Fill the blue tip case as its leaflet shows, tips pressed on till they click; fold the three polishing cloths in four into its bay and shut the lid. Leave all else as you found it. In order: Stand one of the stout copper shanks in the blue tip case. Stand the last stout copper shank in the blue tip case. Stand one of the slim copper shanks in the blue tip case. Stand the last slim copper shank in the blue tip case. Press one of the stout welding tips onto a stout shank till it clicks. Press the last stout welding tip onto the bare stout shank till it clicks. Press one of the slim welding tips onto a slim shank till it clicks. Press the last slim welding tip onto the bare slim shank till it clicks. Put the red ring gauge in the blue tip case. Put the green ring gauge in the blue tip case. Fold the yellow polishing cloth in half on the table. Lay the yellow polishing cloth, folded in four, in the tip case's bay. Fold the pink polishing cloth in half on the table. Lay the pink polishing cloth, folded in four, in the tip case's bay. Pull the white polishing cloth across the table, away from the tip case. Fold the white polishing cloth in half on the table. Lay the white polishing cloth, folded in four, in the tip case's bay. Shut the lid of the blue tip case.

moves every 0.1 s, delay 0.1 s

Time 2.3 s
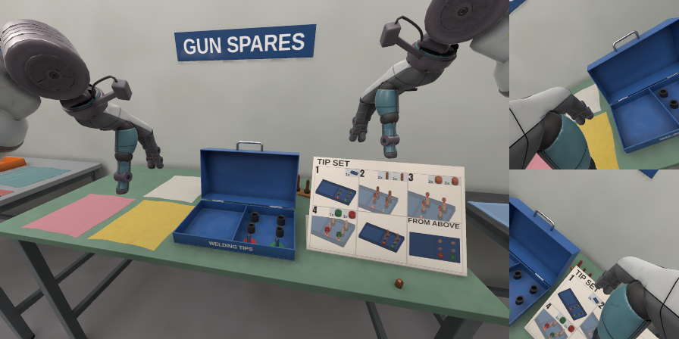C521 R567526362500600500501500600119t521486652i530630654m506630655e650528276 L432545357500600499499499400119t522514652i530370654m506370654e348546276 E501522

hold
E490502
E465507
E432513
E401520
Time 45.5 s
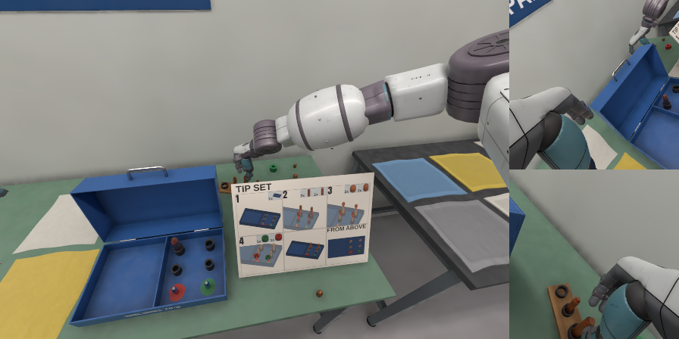C541 R489633394500600500448500585034t521530653i530585655m506585654e599525336 L362574299500600500473500404119t522514652i530370654m506370654e342517162 E490542

R501506500
R501507500
R500506500
R500506500
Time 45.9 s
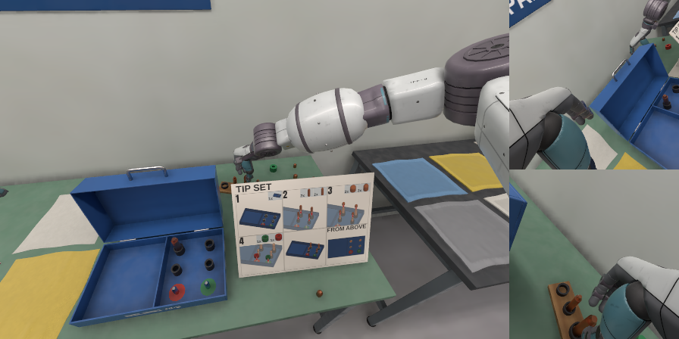C541 R489635394500600500448500585034t521530653i530585655m506585654e599527337 L362574299500600500473500404119t522514652i530370654m506370654e342517162 E490542

R500505500
R500506500
R500505500
R500506500
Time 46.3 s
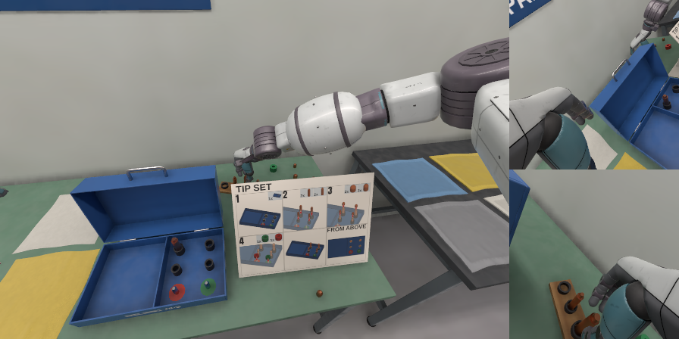C541 R489637394500600500448500585034t521530653i530585655m506585654e599528337 L362574299500600500473500404119t522514652i530370654m506370654e342517162 E490542

R500506500
R500506500
R500505500
R500503500
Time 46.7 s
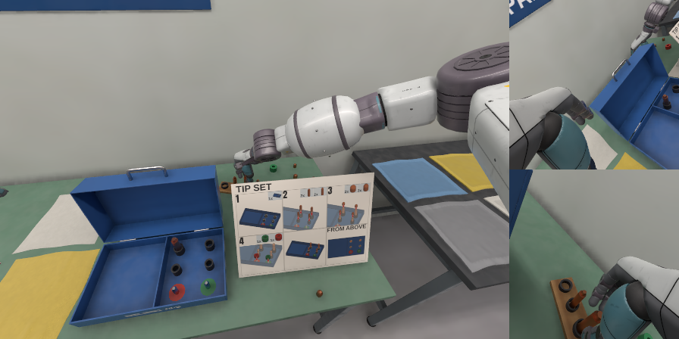C541 R489640394500600500448500585034t521530653i530585655m506585654e599530337 L362574299500600500473500404119t522514652i530370654m506370654e342517162 E490542

hold
hold
Rt500504500i500497500m500498501
Rt500506500i500495500m500496501
Ri500495500m500495500
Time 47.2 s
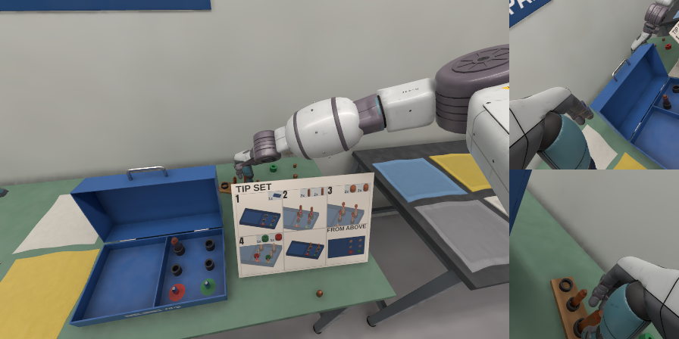C541 R489641394500600500448500585031t521532654i529584655m506584655e599531337 L362574299500600500473500404119t522514652i530370654m506370654e342517162 E490542

Rt500505500i500494500m500494500
Rt500505500i500494500m500494500
Rt500505500i500494500m500494500
Rt500505500i500494500m500494500
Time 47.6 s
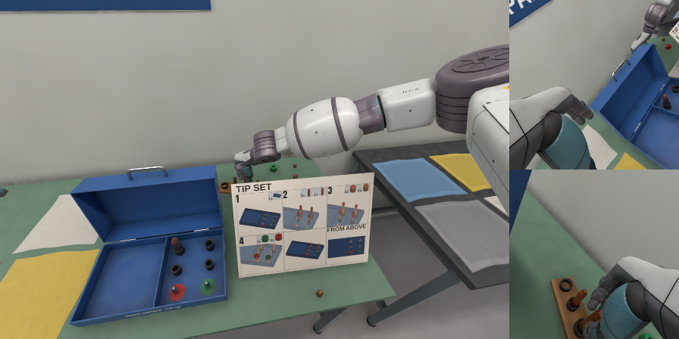C541 R489641394500600500448500585018t521539654i529576655m506577655e599531337 L362574299500600500473500404119t522514652i530370654m506370654e342517162 E490542

Rt500505500i500494500m500494500
Rt500500499i500494500m500499500
Rt500504499i500498499m500497499
Rt501511497i500495498m501495498
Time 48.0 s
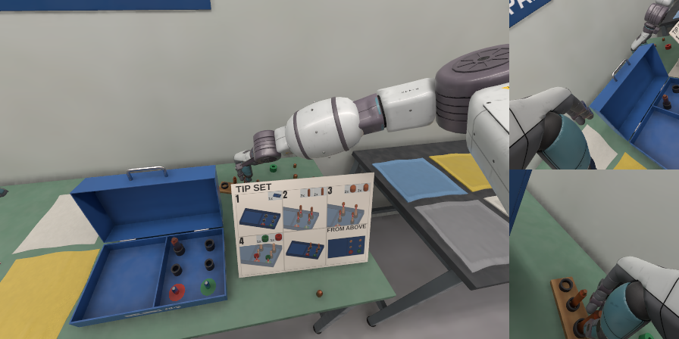C541 R489641394500600500448500585012t521540654i530571655m505574656e599530337 L362574299500600500473500404119t522514652i530370654m506370654e342517162 E490542

Rt502517495i500493496m501494497
Ri500492497
Rm500493497
Rt501513496
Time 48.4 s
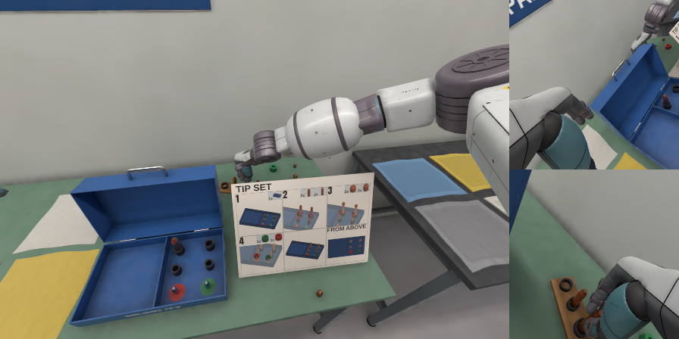C541 R489641394500600500448500585008t522543653i530570654m506574655e599531337 L362574299500600500473500404119t522514652i530370654m506370654e342517162 E490542

hold
hold
R500499500
R500497500
